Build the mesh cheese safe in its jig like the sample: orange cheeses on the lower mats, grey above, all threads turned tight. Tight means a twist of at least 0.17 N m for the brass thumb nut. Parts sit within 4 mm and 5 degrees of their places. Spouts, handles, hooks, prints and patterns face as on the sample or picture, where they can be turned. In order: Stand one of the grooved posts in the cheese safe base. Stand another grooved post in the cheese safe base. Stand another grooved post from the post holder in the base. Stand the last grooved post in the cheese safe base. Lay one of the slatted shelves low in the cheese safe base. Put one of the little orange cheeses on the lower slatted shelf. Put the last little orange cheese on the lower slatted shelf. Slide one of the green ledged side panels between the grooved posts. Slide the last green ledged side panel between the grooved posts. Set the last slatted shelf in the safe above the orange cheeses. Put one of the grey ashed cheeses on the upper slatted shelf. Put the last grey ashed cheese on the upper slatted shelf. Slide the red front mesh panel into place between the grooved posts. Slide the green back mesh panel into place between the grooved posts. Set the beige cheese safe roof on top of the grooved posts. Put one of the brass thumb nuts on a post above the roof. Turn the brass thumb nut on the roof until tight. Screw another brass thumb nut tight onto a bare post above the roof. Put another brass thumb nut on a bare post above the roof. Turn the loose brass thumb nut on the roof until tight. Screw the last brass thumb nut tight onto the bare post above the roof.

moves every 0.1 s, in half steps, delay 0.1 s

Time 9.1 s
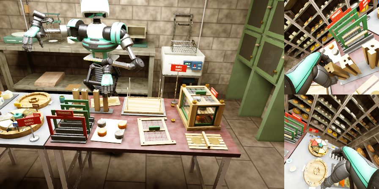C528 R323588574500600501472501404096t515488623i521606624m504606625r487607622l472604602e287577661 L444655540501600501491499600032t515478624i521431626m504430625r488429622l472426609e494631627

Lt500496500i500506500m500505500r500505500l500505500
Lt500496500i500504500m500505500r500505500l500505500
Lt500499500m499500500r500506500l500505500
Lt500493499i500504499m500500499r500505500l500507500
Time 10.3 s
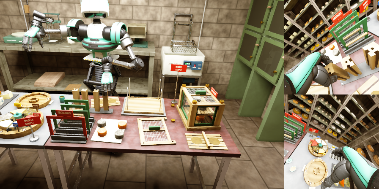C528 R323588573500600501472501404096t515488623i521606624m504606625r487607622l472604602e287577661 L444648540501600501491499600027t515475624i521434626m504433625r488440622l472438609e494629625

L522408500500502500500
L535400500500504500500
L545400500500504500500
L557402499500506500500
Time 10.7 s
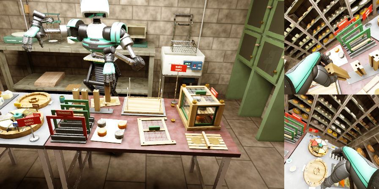C528 R323588573500600501472501404096t515488623i521606624m504606625r487607622l472604602e287577661 L450629540501600500493500600027t515475624i521434626m504433625r488440622l472438609e496623621

L563406500500506500500
L571412499500506500500
L575416498500506500500
L577428498500508500500
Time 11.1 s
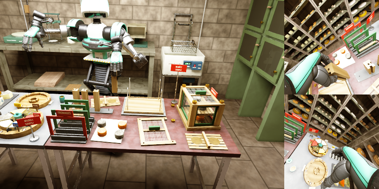C528 R323588573500600501472501404096t515488623i521606624m504606625r487607622l472604602e287577661 L466609540500600500498500600027t515475624i521434626m504433625r488440622l472438609e501616619

L577444500500508500500
L571466499500506500500
L563484500500504500500
L545498500
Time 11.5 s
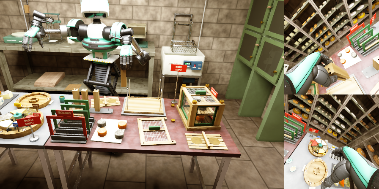C528 R323588574500600501472501404096t515488623i521606624m504606625r487607622l472604602e287577661 L478603540500600500502500600027t515475624i521434626m504433625r488440622l472438609e507612620

L529504501500502498500
L512504500
hold
L500500500500500500500
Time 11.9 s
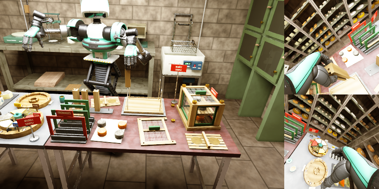C528 R323588573500600501472501404096t515488623i521606624m504606625r487607622l472604602e287577661 L482604540501600500503500600027t515475624i521434626m504433625r488440622l472438609e508612622

hold
hold
L498504500
L496510501
L496512501
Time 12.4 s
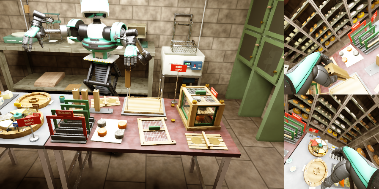C528 R323588573500600501472501404096t515488623i521606624m504606625r487607622l472604602e287577661 L482605540501600500503500600027t515475624i521434626m504433625r488440622l472438609e508612623

L498514500
L500522502
L500530502
L500524500
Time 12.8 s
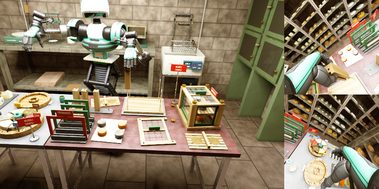C528 R323588573500600501472501404096t515488623i521606624m504606625r487607622l472604602e287577661 L482610540501600500503500600027t515475624i521434626m504433625r488440622l472438609e508615625

hold
hold
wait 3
L500496502
hold
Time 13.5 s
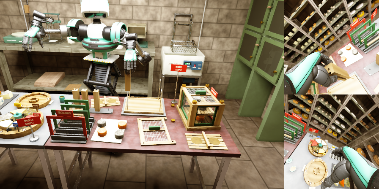C528 R323588573500600501472501404096t515488623i521606624m504606625r487607622l472604602e287577661 L482611540501600500503500600027t515475624i521434626m504433625r488440622l472438609e508615625

hold
hold
L500524500500498502500
L502550498502496502500
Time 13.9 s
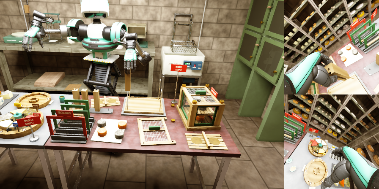C528 R323588573500600501472501404096t515488623i521606624m504606625r487607622l472604602e287577661 L482611540501600500503500600027t515475624i521434626m504433625r488440622l472438609e508616626

L502574498502494502500
L502582498
L500592500t502485496m500504499
L500596502
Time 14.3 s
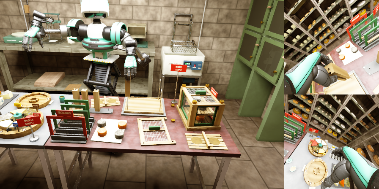C528 R323588573500600501472501404096t515488623i521606624m504606625r487607622l472604602e287577661 L482626540500600501500499600027t515475624i521434626m504433625r488440622l472438609e507623632

L500600502
L500596502
L500576502
L500552502
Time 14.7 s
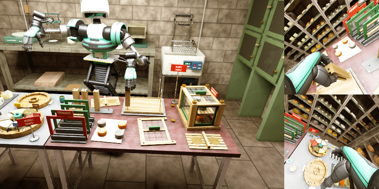C528 R323588573500600501472501404096t515488623i521606624m504606625r487607622l472604602e287577661 L482646540500600501500499600027t515475624i521434626m504433625r488440622l472438609e505629640

L498528500
L498514498
L498504498
hold
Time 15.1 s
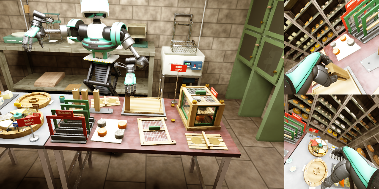C528 R323588573500600501472501404096t515488623i521606624m504606625r487607622l472604602e287577661 L482652540500600501500499600026t515475624i521434626m504433625r488440622l472438609e504630641

hold
Lt501489498i500508498m500503500
Lt500496500i500503500m500501500
Lt500501500i500499500m500499500r500499500l500499500
Lt500501500i500499500r500498500l500498500
Lt500501500i500498500m500498500r500497500l500497500
Lt500502500i500498500m500497500r500497500l500497500
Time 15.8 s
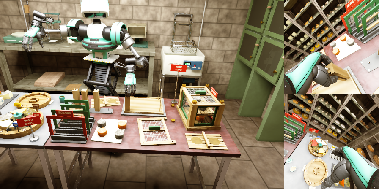C528 R323588573500600501472501404096t515488623i521606624m504606625r487607622l472604602e287577661 L482651540500600501500499600030t515477625i521432626m504431625r488438622l472436609e504630641

Lt500505500i500493500m500494500r500493500l500493500
Lt500509499i500490499m500491500r500486500l499485500
Lt500506499m500493500r500486500l500487500
Lt500503500r500490500l501491500
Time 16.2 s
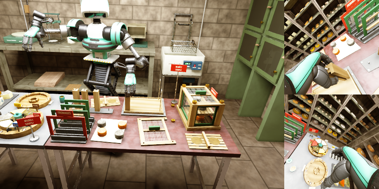C528 R323588574500600501472501404096t515488623i521606624m504606625r487607622l472604602e287577661 L482651540500600501500499600047t515485624i521423625m504423625r488425622l472422610e504630641

Li500499500
hold
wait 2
L500496500
L500490500
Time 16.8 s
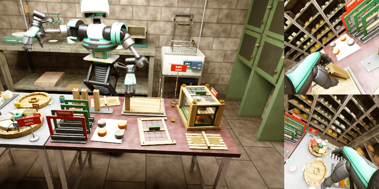C528 R323588574500600501472501404096t515488623i521606624m504606625r487607622l472604602e287577661 L482651540500600501500499600048t515485624i521422625m504422625r488421622l473419610e504630641

L500478500
L500458500
L500436500
L500416500
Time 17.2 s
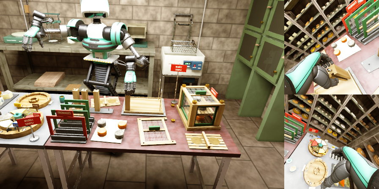C528 R323588573500600501472501404096t515488623i521606624m504606625r487607622l472604602e287577661 L482641540500600501500499600048t515485624i521422625m504422625r488421622l473419610e505628638

L500406500
L500410500
L500422500
L500444500
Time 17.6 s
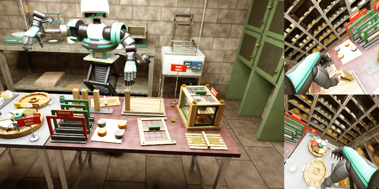C528 R323588574500600501472501404096t515488623i521606624m504606625r487607622l472604602e287577661 L482626540500600501500499600048t515485624i521422625m504422625r488421622l473419610e507622631

L502466500
L502484500
hold
hold
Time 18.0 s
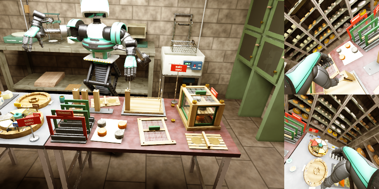C528 R323588573500600501472501404096t515488623i521606624m504606625r487607622l472604602e287577661 L482621540500600501500499600048t515485624i521422625m504422625r488421622l473419610e507620629

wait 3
L496500501
L485496497e503494495
L468492494498504502500e500490488
L451488491496506503500e497486482
L437486490497508505500e494484477
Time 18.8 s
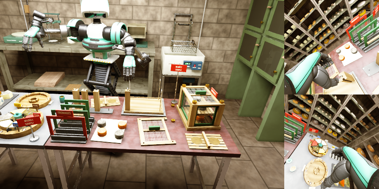C528 R323588574500600501472501404096t515488623i521606624m504606625r487607622l472604602e287577661 L476620538499600500502500600048t515485624i521422625m504422625r488421622l473419610e507618627

L424482488497508505500e492480469
L415480490497510505500e489476465
L407478491497510505500e489472463
L402478496496510503500e489466463
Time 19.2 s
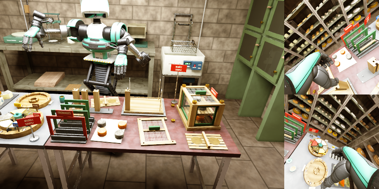C528 R323588573500600501472501404096t515488623i521606624m504606625r487607622l472604602e287577661 L462617536496600498508502600048t515485624i521422625m504422625r488421622l473419610e505613620

L403484502496510503500e489462463
L403486506496510503500e491458465
L410490511498508502500e492454467
L421496513500506500500e494450471
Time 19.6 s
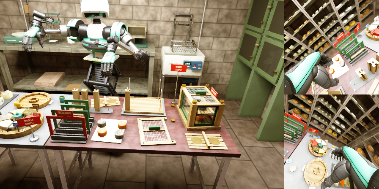C528 R323588574500600501472501404096t515488623i521606624m504606625r487607622l472604602e287577661 L442614536495600497514504599048t515485624i521422625m504422625r488421622l473419610e503605613

L431500513e495448474
L444508515502500498500e498448478
L456512514e499450482
L470514514502496498500e504448487
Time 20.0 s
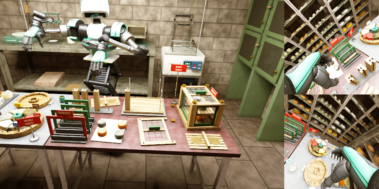C528 R323588574500600501472501404096t515488623i521606624m504606625r487607622l472604602e287577661 L429614538497600497515503599048t515485624i521422625m504422625r488421622l473419610e502595608

L482516512504494497500e504452491
L491518508504492497500e503456493
L499518506504492497500e501460496
L505516505504490497500e502464498
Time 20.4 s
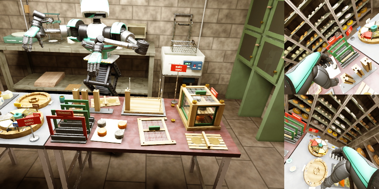C528 R323588573500600501472501404096t515488623i521606624m504606625r487607622l472604602e287577661 L426618540499600499510501599048t515485624i521422625m504422625r488421622l473419610e503585606

L507514505502492498500e506470501
L509514502502492498500e502476500
L511510502502494498500e504482501
L508504500502494500500e502486502
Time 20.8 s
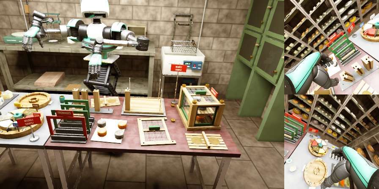C528 R323587573500600500472501404096t515488623i521606624m504606625r487607622l472604602e287577661 L427621541501600500504500600048t515485624i521422625m504422625r488421622l473419610e503580606

L504504501e502494502
hold
hold
hold
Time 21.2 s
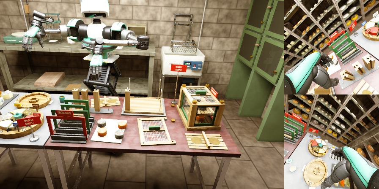C528 R323588574500600501472501404096t515488623i521606624m504606625r487607622l472604602e287577661 L428622541500600501503499600048t515485624i521422625m504422625r488421622l473419610e504579606

L500510500i500499500m500499500r500499500l500499500
L500522500t500502500i500498500m500498500r500498500l500498500
L500544500
L500560500498500500500t500501500
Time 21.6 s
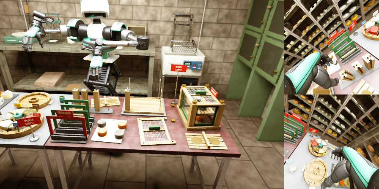C528 R323588574500600501472501404096t515488623i521606624m504606625r487607622l472604602e287577661 L428626541501600501503499600051t515486624i521420625m504420625r488419622l473417610e504581607

L500570500
L502568500
L502554500
L500534500
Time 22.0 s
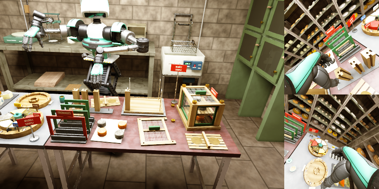C528 R323588573500600501472501404096t515488623i521606624m504606625r487607622l472604602e287577661 L428639541501600500503500600052t515487624i521420625m504420625r488419622l473417610e504585607

L500516500
hold
hold
L500498500
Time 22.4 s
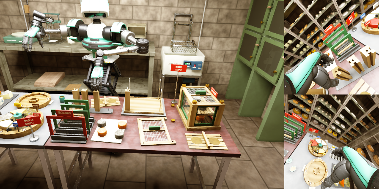C528 R323588574500600501472501404096t515488623i521606624m504606625r487607622l472604602e287576661 L428641541501600500503500600052t515487624i521420625m504420625r488419622l473417610e504586607

hold
L500514500t500495500i500505500m500505500r500505500l500503500
L500544500e495506497
L500564500t500495500i500505500m500505500r500505500l500503500
L500560498t500496500i500505500m500505500r500505500l500503500
L500542500t500496500i500505500m500505500r500505500l500503500
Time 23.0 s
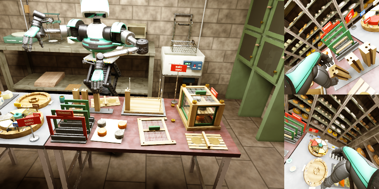C528 R323588574500600501472501404096t515488623i521606624m504606625r487607622l472604602e287577661 L428650540501600500503500600041t515482625i521425625m504425625r488425622l473420610e502589606

L500520502t500496500i500505500m500505500r500505500l500503500
Lt500496500i500505500m500505500r500505500l500503500
Lt500496500i500505500m500505500r500505500l500503500
Lt500495500i500505500m500505500r500505500l500503500
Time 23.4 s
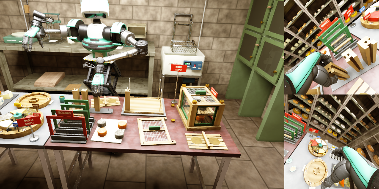C528 R323588574500600501472501404096t515488623i521606624m504606625r487607622l472604602e287577661 L428654540501600500503500600031t515477625i521431625m504431625r488431622l473424610e502590606

L500500500t500497500i500501500m500501500r500505500l500505500
Lt500492498i500503499m501501499l500510500
Lt501486496i500505498m501502498
Lt501485496i500507498m500504498
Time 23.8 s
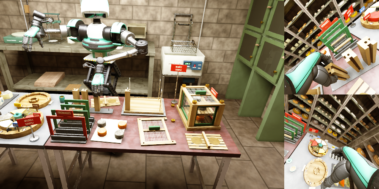C528 R323588573500600501472501404096t515488623i521606624m504606625r487607622l472604602e287577661 L428654540501600500503500600028t515476625i521432625m504432626r488437622l472432610e502590606

Li499509498m500506499r500501500
L500494500l500501500
L500488500m500506498r500501500
L502472500
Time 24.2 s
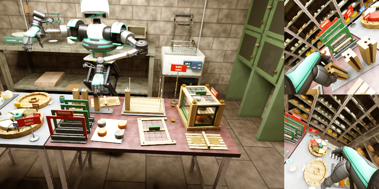C528 R323588573500600501472501404096t515488623i521606624m504606625r487607622l472604602e287577661 L428654540501600500503500600027t515474624i521433625m504432626r488438622l472436610e502589607

L504452497
L513434493
L526422487
L545422479
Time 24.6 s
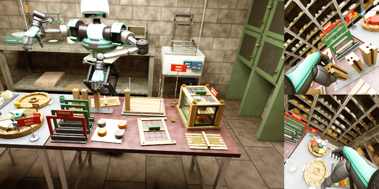C528 R323588573500600501472501404096t515488623i521606624m504606625r487607622l472604602e287577661 L430644540501600500503500600027t515475624i521433625m504433625r488438622l472436610e505586608

L563428470
L583440464
L597452461e535476532
L603458462
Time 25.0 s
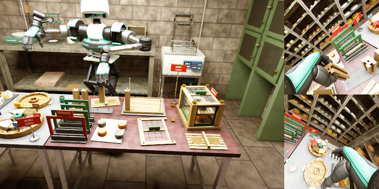C528 R323588573500600501472501404096t515488623i521606624m504606625r487607622l472604602e287577661 L446629533500600500503500600027t515475624i521433625m504433625r488438622l472436610e511581614

L608460467500500498500
L609462473
L610462477
L610462481
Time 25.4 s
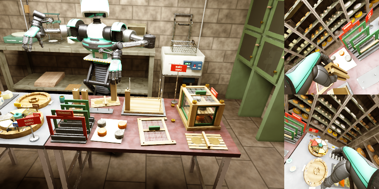C528 R323588573500600501472501404096t515488623i521606624m504606625r487607622l472604602e287577661 L468622527501600500503500600027t515475624i521433625m504433625r488438622l472436610e518579621

L612460487
L611460495
L612460501
L611460507
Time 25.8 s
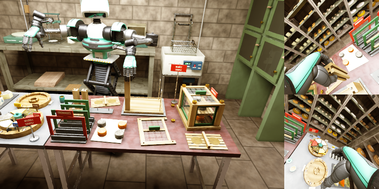C528 R323588573500600501472501404096t515488623i521606624m504606625r487607622l472604602e287577661 L488615526501600500503500600027t515475624i521433625m504433625r488438622l472436610e523577628

L612462511
L611464518
L610464522
L607468529
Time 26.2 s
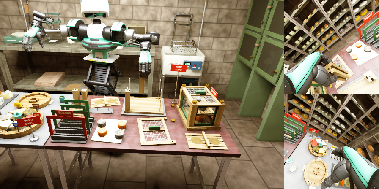C528 R323588573500600501472501404096t515488623i521606624m504606625r487607622l472604602e287576661 L510607529501600500504500600027t515475624i521433625m504433625r488438622l472436610e526576635

L606474533
L598484534
L586494533
L564500527
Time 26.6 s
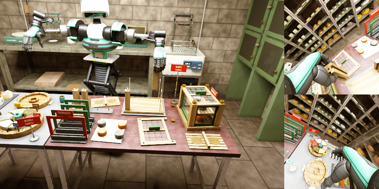C528 R323588574500600501472501404096t515488623i521606624m504606625r487607622l472604602e287576661 L531603536500600500504500600027t515475624i521433625m504433625r488438622l472436610e528575641

L542502519
L522502510
hold
hold
